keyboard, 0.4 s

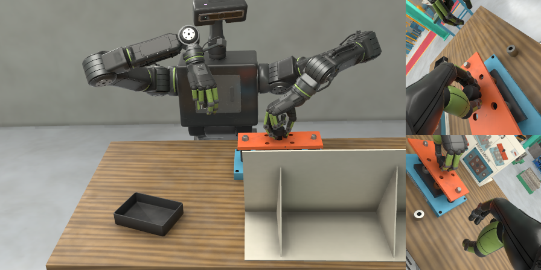R -18 615 1440, -1 100 1, 34 1 -94, 39, tips 15 20 124, 23 74 126, 6 74 125, -10 40 66, -21 39 60. L 189 669 1335, -3 99 -11, 100 2 -7, 13, tips 16 -31 123, 24 -60 125, 6 -59 125, -10 -41 57, -21 -40 52. Base. Camera 780, -3 44 90, 100 6 0

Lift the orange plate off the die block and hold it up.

L> d1 r31 x13 ring 0 -1 -1
